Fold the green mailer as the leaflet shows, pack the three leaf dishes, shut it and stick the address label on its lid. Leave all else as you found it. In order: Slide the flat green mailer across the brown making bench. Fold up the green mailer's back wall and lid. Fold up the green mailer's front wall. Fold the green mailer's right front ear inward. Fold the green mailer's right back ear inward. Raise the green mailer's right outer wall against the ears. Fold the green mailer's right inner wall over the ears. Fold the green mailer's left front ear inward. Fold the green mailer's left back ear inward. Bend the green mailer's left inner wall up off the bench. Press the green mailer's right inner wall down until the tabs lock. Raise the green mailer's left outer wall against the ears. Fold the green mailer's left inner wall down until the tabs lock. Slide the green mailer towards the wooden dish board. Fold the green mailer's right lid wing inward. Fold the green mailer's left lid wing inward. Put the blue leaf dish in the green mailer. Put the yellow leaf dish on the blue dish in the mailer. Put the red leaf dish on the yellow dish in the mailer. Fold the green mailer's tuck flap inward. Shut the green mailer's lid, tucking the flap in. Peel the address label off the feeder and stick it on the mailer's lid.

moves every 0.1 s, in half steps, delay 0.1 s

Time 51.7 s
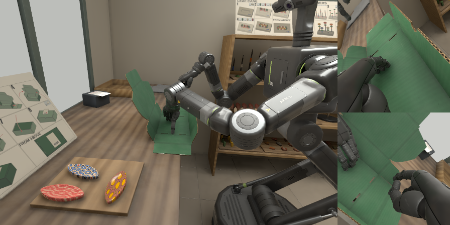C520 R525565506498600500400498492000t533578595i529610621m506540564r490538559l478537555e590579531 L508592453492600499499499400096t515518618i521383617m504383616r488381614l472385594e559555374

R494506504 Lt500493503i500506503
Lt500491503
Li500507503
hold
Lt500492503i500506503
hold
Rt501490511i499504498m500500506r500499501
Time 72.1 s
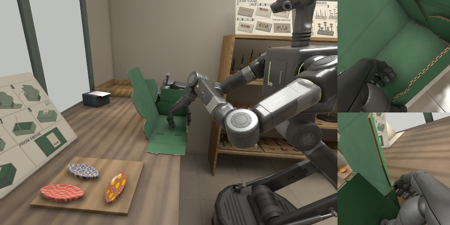C520 R492581495528543414404506471056t514512625i521584625m504583625r488583621l473585609e576566532 L519588454520598494595479475057t516486625i521412625m504416625r487419622l473417609e559557379

R525496487499520502500t501508499i500495500m500498500l500495500 Lt499504500
R510498487499524502500t501513498i500492499m500496499 Lt500499500i499506501m500502500r500503500l500504500
R503500488500516500500t501508500i500493500m500498500 Lt500499500
Rt502507500m500497500r500497500l500498500 L510522493t500499500
Rt503505500i500495500
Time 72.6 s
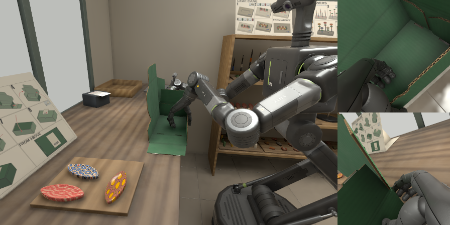C520 R496580494518543411402504482052t513514624i521583625m504581625r488578621l473580609e587576533 L519588454520598494595479475060t515490625i520413625m504417625r487422622l472421609e559557379

Rt503504500i500497500m500499500
R502502490499506502500t503503500
R507502494501518503500t503502500i500498500
R510500498502534505500
R513500501504544506500t503502500i500499500
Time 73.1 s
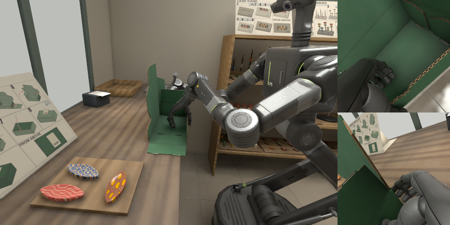C520 R496580495512543411401503488053t513513624i521582626m504580625r488576622l473578609e588577533 L519588454520598494595479475060t515491625i520414625m504418625r487422622l472421609e559557379

R513498499506546507500 Li501504501
R513498499506546507500l500499500
R514498498506544507500t503498500i500501500m500502500r500507500l500507500 Lt500499500
R515496496509540513500t504497501l500507500
R514496493511528514500t504496501
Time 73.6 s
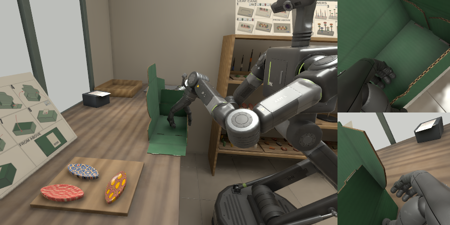C520 R498580497480548414402498522052t512514624i521581626m504581625r488579622l472582610e602587531 L519588453520598494595479476060t515491625i521414625m504418625r487422622l472421609e559557378

R509498489508516510500t505495501
hold
Rt506492501
R499498497500500500500t506491501 L499500497500500500500
Rt507490501
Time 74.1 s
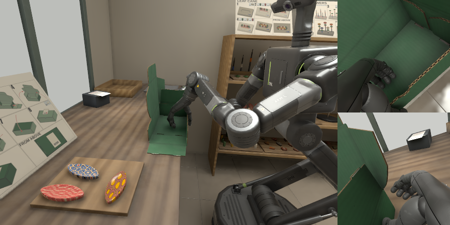C520 R499579498469550419405491530051t513516624i521582626m504582625r488582622l472585609e608590528 L519588453520598494595479476060t515491624i521414625m504418625r487422622l472421609e559557379

hold
hold
hold
Rt501499499
R503500499t501500499 L504504500500500496500
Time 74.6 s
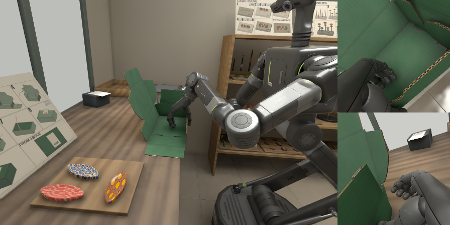C520 R498579498470551419405491530059t518507625i521582626m504582625r488582622l472585609e608590529 L518588453520598494595480476058t515491624i521417626m504418625r487422622l472421609e559557378

R507500494501504503500t500501499 L509516500497502492500
R512498492506508507500t500502500 L513524499495502487500
R519492491515512516500t500502500e535512505 L515526500
R523490493524514524500t500501500e542512508
R527488493529516528500t499500500e547516497
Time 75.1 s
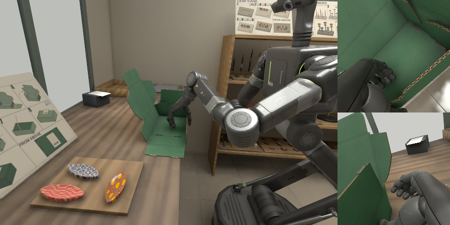C520 R501578497462553424408483534056t516511624i521582626m504582625r488582622l472585609e611592528 L519588453522597494594477476059t515491625i520416625m504418625r487422622l472421609e559557379

R527488493529516528500e548518482 L512526497
R526488492530516527500e544514489
R523488493530512527500e542510495
R519488491529504528500t501499501e533506509
R513490491526494529500
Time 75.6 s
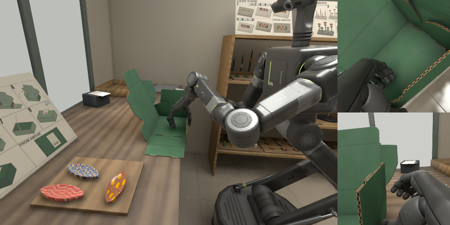C520 R506576496441558444419454537055t514512624i521582626m504582625r488582622l472585609e622595527 L519588453521597494594478476059t515491625i520416625m504418625r487422622l472421609e559557379

R509494489525486527500t502498501
R507494490525480527500
R505494489525476527500
R504492491525476527500
R505492489525476527500t500500499
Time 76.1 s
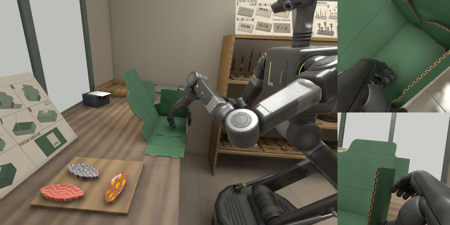C520 R508574494436556448429431514056t516511625i521582626m504582625r488582622l473585609e625591539 L519588453521597494595478476059t515491625i520416625m504418625r487422622l472421609e559557379

R503494488523474526500
R504494486522470523500
R502496490519468515500i501500500
R502498490517464510500t499501500
R500498491514462504500e422352590
